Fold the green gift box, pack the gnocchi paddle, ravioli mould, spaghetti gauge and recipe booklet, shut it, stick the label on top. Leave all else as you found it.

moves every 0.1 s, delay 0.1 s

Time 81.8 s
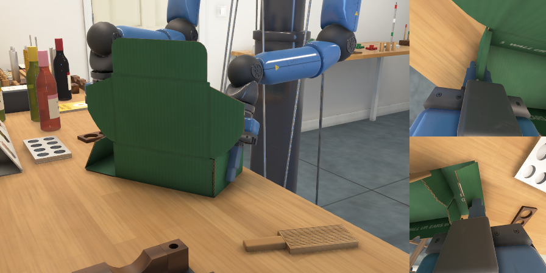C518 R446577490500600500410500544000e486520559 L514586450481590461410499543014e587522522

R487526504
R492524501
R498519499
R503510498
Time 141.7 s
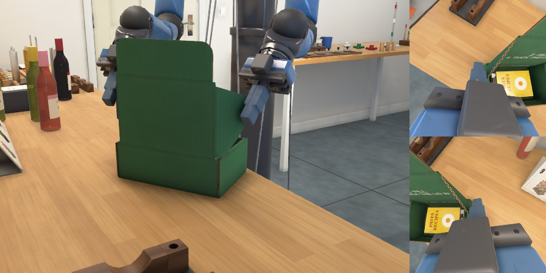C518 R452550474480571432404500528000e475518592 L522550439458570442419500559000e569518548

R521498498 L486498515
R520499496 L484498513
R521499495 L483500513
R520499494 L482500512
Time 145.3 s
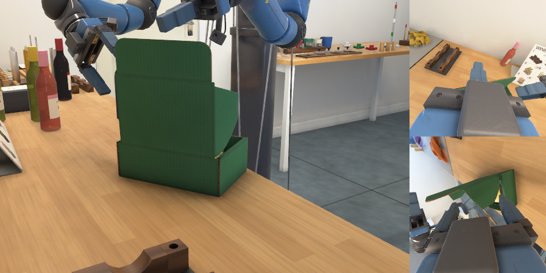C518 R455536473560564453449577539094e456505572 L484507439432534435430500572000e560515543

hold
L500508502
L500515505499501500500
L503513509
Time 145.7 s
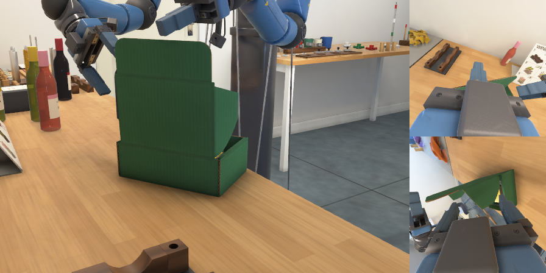C518 R455536473560564453449577539094e456505572 L483509440432534435431500572000e560516543

L506509513500500500500
L510506520
L513507527
L513511527
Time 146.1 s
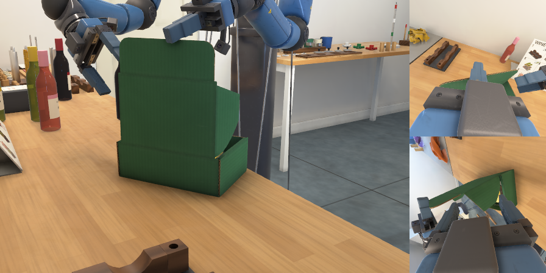C518 R455536473560564453449577539094e456505572 L487512447432533435431500572000e563518550

L512514525
L512518524
L512521524
L513524525
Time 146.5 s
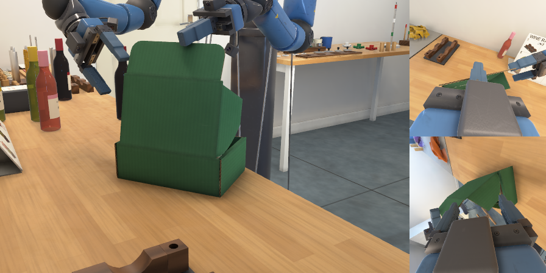C518 R455536474560564453449577539094e456505572 L492515459432532434431500572000e570521561

L513528523502500498500
R500501498 L513528517504500496500
L512523512505500494500
L509523509504500495500
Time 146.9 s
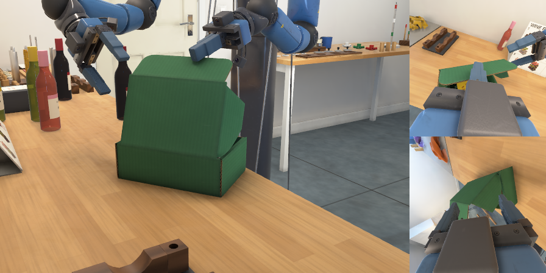C518 R455536473560564453449577539094e456505572 L498524469433537436431500572000e576522572

L506525506
L503526503498500502500
L500524499496500505500
L497521492
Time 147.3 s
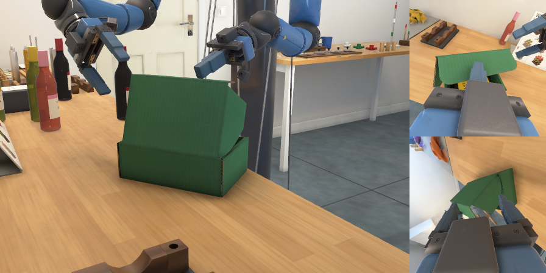C518 R455536473560564453449577539094e456505572 L500534470432536436431500572000e579522576

L493517484
L490514479500500500500
L490511480
L494506488
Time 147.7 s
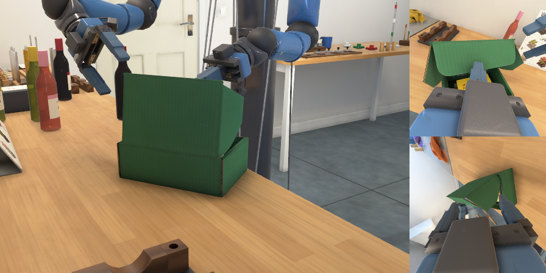C518 R455536473560564453449577539094e456505572 L497541464432534435431500572000e576522573

L499501499
L506493513
L512487526
L515484531
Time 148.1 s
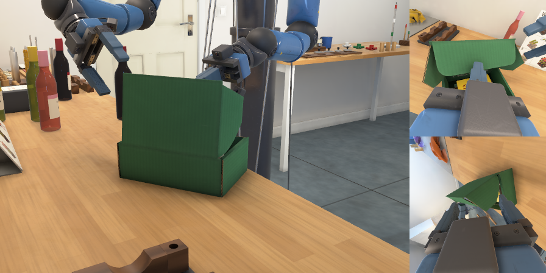C518 R455536473560564453449577539094e456505572 L498540466432534435431500572000e576522572

L517484529501500500500
L521488513507500501500
L526493495514500501500
L528495487517501501500
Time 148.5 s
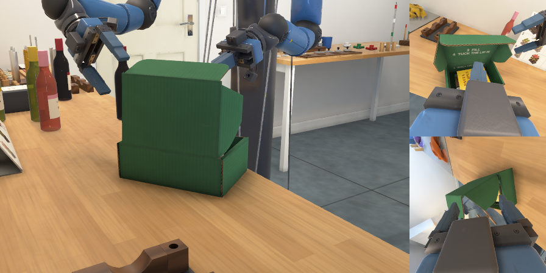C518 R455536474560564452449577539094e456505572 L506534474432539438431494572000e581521582

L529496486518501501500
L528496487517501501500
L527496488517501501510
L524497488517501501508
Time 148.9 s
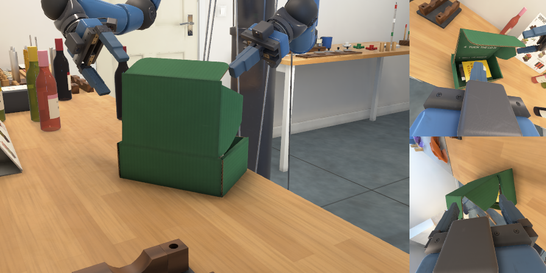C518 R455536473560564453449577539094e456505572 L519532468430552451432474569000e577522574

L520498487517501501540
L515500486518501501540
L510500485518500501540
L505501485517500500540
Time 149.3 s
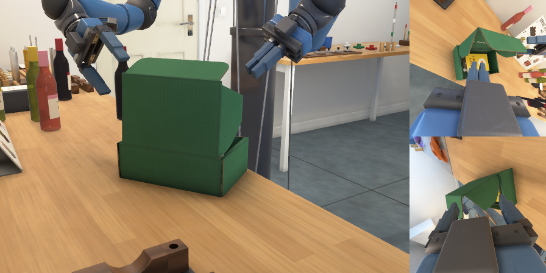C518 R455536473560564453449577539094e456505572 L527532462428562468434455560006e575521559

L501502485517501500540
L497503485517501501540
L494504484517501501540
L492505484517501501540
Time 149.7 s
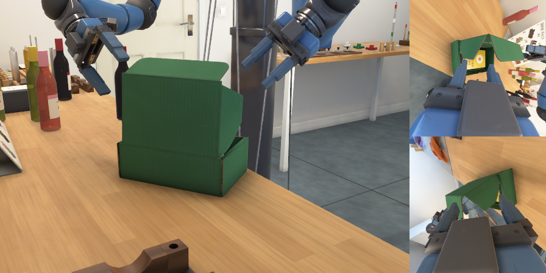C518 R455536473560564453449577539094e456505572 L527533455427567486435440547047e575517542

L491505483517501501540
L490504483517501501540
L490503483517500501527
L491503483517500501500
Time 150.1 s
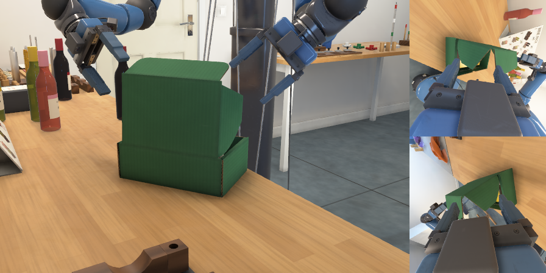C518 R455536473560564453449577539094e456505572 L523535448426567506437428529086e573509525

L492503485516501501500
L495502491509501500500
hold
L500500501500499500500
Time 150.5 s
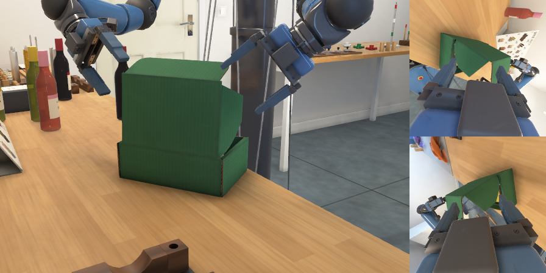C518 R455536473560564453449577539094e456505572 L520536442426564519438423516094e571498511

hold
L501500501500500500500
hold
hold
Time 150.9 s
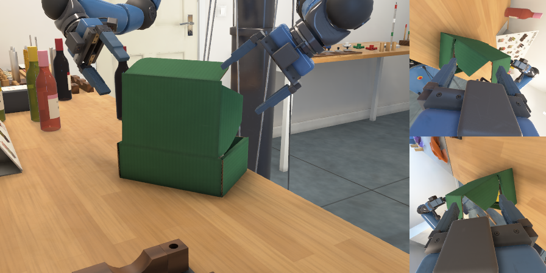C518 R455536473560564453449577539094e456505572 L520536443426564519438423516094e571498511

hold
R506499493500498500500 L491498503500498500500
R512498486500496500500 L483497507500496500500
R516499486 L479500508500497500500
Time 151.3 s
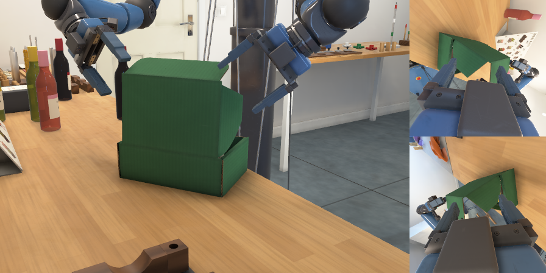C518 R457536471561564454448577538094e456504571 L517536443425564517438423515094e570499512

R518501490 L479503507
R518503491 L479505507
R516503491 L482506505
R514504492 L488510502
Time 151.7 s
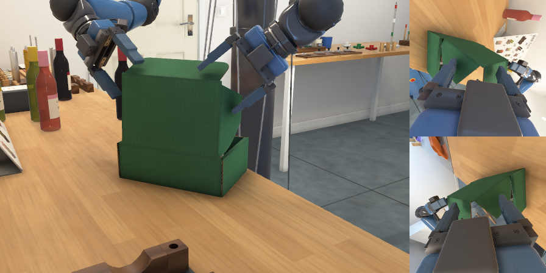C518 R464537466562564455448577538094e458502567 L508537446425564516437423514094e567502516

R511506493 L494513501
R507510494 L500511507
R503512497 L505509514
R503510506 L507508516
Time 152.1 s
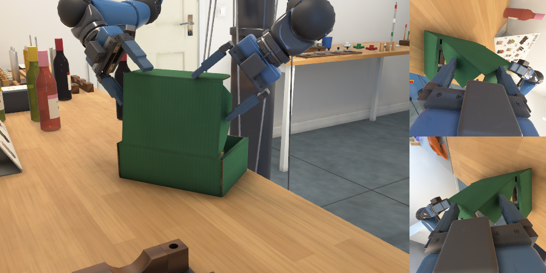C518 R469540463562564455448576538094e459501565 L507541448424563516438423514094e566502517

R505507513 L507509517
R507505515 L507510517
R507505515 L507511517
R507506515 L506512516
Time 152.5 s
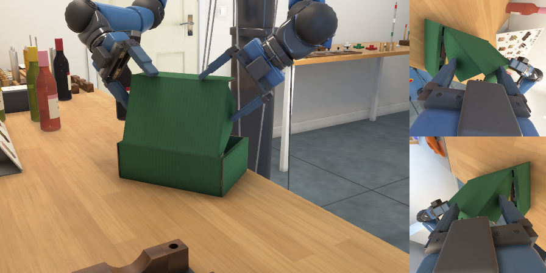C518 R471543469562564455448577538094e461505569 L510544456424563516439422514094e568508524

R507507515 L506513515
R507508515 L506514515
R506509514 L506515514
R506510513 L505516513
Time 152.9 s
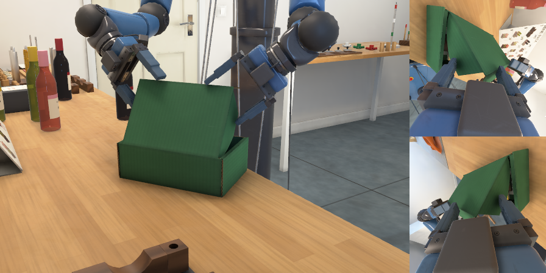C518 R474546476562564455448576538094e464510577 L513548462424563516439422514094e570512531

R506511513 L505516512
R506511512 L505517512
R505512512 L505514511
R505512512 L504509507
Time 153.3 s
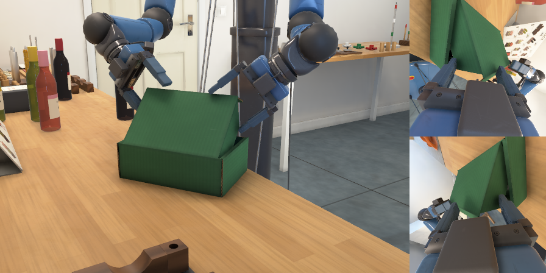C518 R477551481562564455448577538094e467513583 L515554468424563516438423514094e571515537

R505511512
R504507507
hold
hold
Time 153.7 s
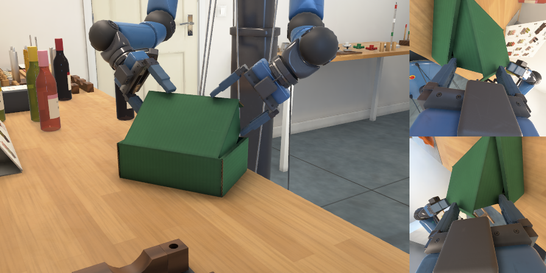C518 R479555485562564455448577538094e468515587 L516555469425564516438423514094e571515539

hold
R500500500
hold
L500500501
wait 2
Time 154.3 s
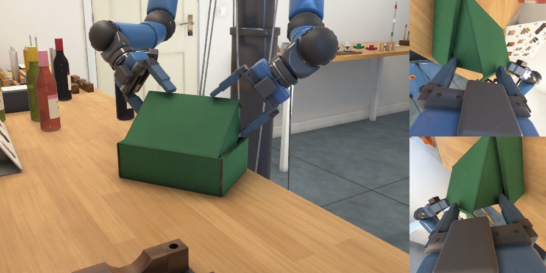C518 R479555485562564455448577538094e468515587 L516555469425564516438423513094e571515539

hold
hold
R499501500
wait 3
R499498500504500504500 L505493508498500492500
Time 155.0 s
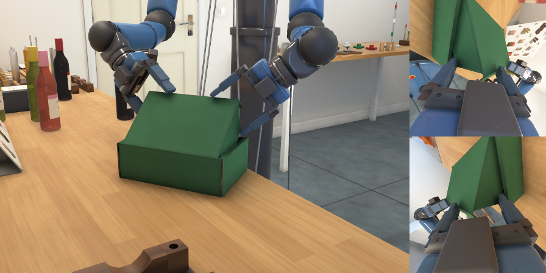C518 R478555485562564455448577538094e468515587 L516555469425564516437423513094e571515539

R497495500507500509500 L511486518497500486500
R497493500507500510500 L514485525497500485500
R497494500507500510500 L515489528497500486500
R496494500508500511500 L513500523498500489500
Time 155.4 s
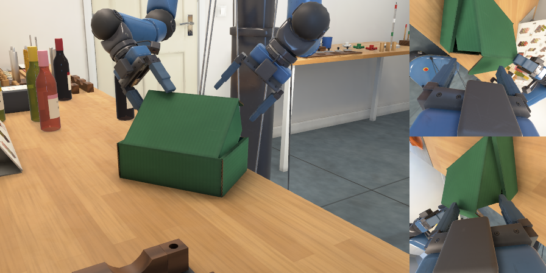C518 R477553485554575461439566544094e469515585 L520550477439578512424437516094e571518546

R496494501507501510500 L508513515499501492500
R498496500504500506500 L503521503
L498524495500500499500
R500501499501500500500 L495521490
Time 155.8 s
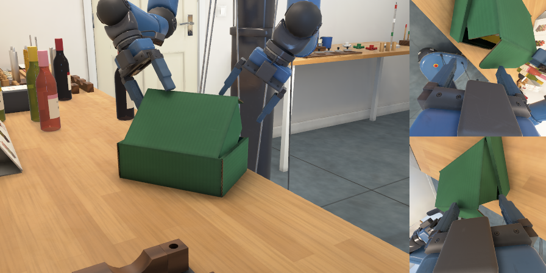C518 R476551485544584467432555549094e470513581 L523556482447584511418445518094e572520553

L495516488
R500500500 L494512487
R500501500 L494511487
R502505503 L497512492
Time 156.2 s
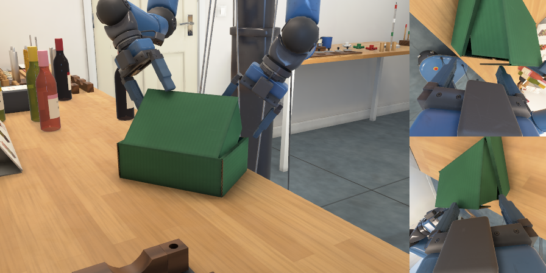C518 R476551485544584468433555550094e470513581 L521563477446584512418445518094e571519549

R503510507 L500512498
R504512509 L501512502
R503512508 L501513503
R503513508 L501513503
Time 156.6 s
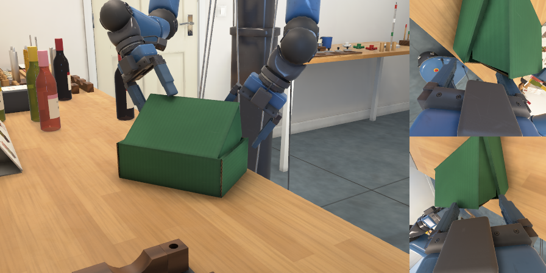C518 R477555488544584468433555550094e470514584 L521569476447584511418445518094e570518547

R503513507 L501512502
R503512505 L501510501
R502512505 L500508501
R502510504 L500504500
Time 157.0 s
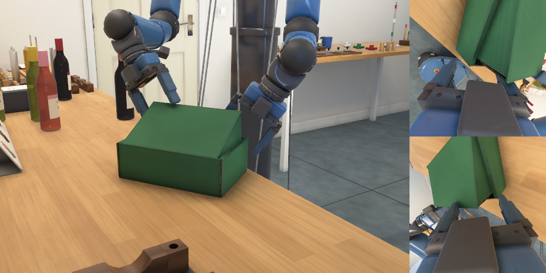C518 R479561491544584468433555550094e471516587 L521574478447584511418445518094e571519548

R501508503
R501506502
hold
hold
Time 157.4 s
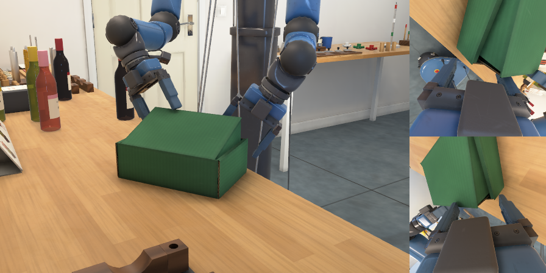C518 R479564492544584468433555550094e472516589 L521574478447584511418446518094e571519549

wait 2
R501505500500501500500 L513492507
R501510500500502500500 L526483512
R500514500500502501500 L535480507
R498516500 L539479499
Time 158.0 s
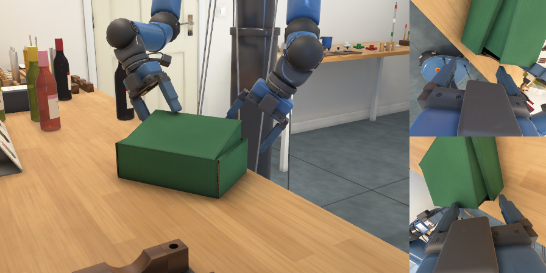C518 R479566492544584467434555551094e472517589 L527571480447584511418446518094e573520552

R498518500 L536481494
R499517500 L529486492
R500516500 L516492494
R500514501
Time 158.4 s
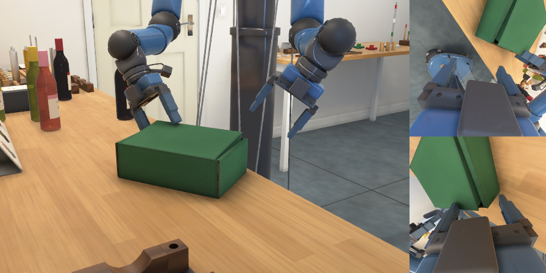C518 R479573492543584467434555551094e472517589 L542563479446584511418445518094e576520552

R500509501
R500505501 L500500501
R500505501
hold
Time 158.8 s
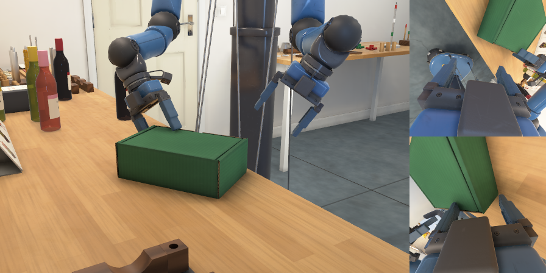C518 R479576492544583466434556551094e472516589 L544562478447584511418445518094e576519551

hold
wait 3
L500500499
L500500498
hold
